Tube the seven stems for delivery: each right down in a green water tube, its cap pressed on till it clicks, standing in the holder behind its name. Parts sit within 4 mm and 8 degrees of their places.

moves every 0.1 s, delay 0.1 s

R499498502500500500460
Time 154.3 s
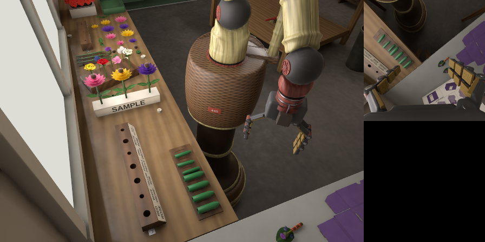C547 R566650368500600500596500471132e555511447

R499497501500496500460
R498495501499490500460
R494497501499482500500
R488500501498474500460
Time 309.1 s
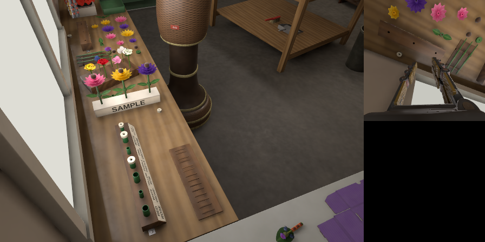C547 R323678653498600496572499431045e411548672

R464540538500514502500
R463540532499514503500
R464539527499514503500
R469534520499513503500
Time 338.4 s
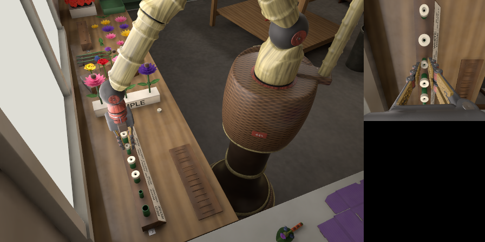C547 R443704408501600500592499540021e507554430

R502505501
R502504501
hold
hold
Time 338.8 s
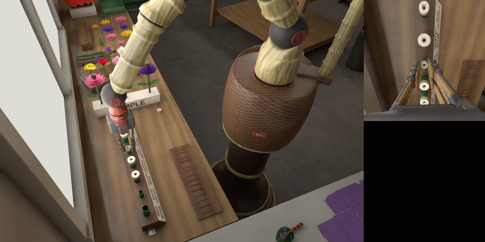C547 R443706408500600500592500540021e507556430

R501498501
hold
hold
hold
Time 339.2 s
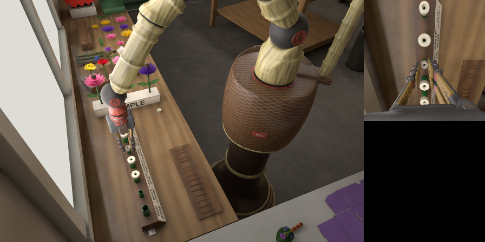C547 R443706408500600500592500540021e506556430

R502498500500500501513
hold
hold
R501498501500500500500
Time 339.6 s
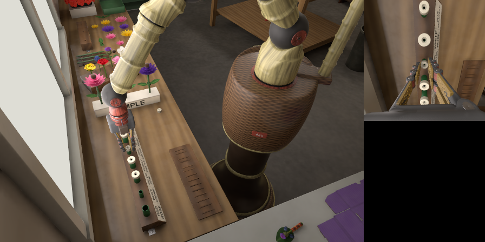C547 R443706408500600500592500540022e507556430

hold
hold
hold
R501489501
R502478502500501500510
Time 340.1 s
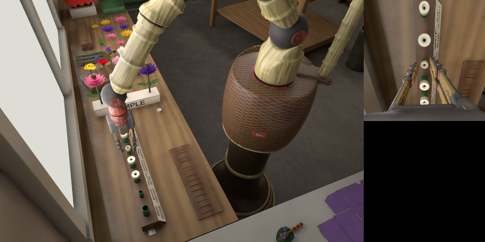C547 R443706408500600500592500540034e507556430

R501460508500503500500
R503447516500505500500
R501439528500506500500
R502441539500506500500
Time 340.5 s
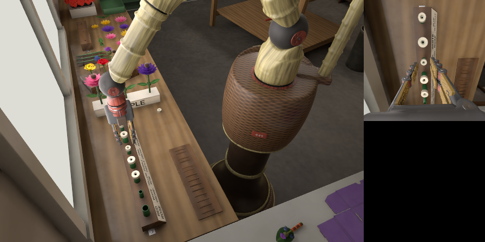C547 R443693411500600500593500536039e511546433

R501448549500507500500
R501454555500507499500
R502461560500507499500
R501466563501507499500
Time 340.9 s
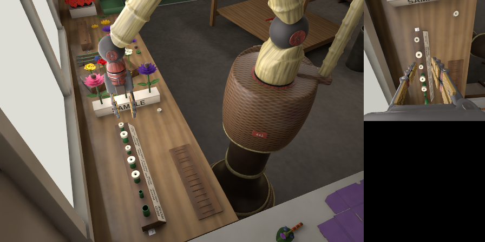C547 R443672428499600499596501528044e520532444

R502472566501507500500
R502477568501507499500
R503482570501507499500
R502486571501507500500
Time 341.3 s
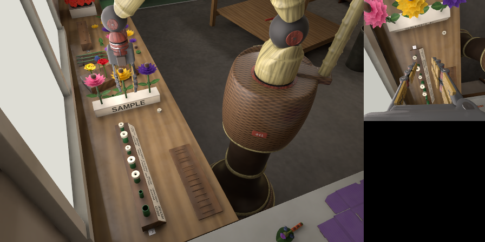C547 R444661454499600499598501518044e525525457

R502490572501507500500
R502493572501507500500
R502497572501507500500
R502501571501507500500
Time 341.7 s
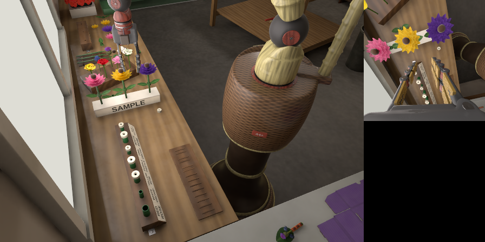C547 R444657482500600499600500509044e527524469

R503506571501507500500
R502509571501506500500
R503513571501506500500
R503516570501507500500
